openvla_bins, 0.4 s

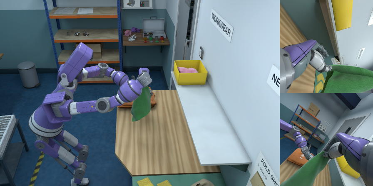R 14 -93 1624, 0 41 91, 2 -91 41, 0, tips 15 43 125, 21 52 126, 4 48 126, -13 47 122. L 53 0 1879, 13 33 -94, -97 -16 -19, 35, tips 15 -22 124, 21 -72 126, 4 -72 125, -12 -72 122. Base. Camera 2141, 1 -83 -56

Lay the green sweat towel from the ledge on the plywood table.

128 128 128 128 128 128 0 128 128 128 128 128 128 128 128 128 128 128 128 133 130 119 131 134 154 93 128 128 128 128 128 128 128 128 128 128 128 128 128 128 128
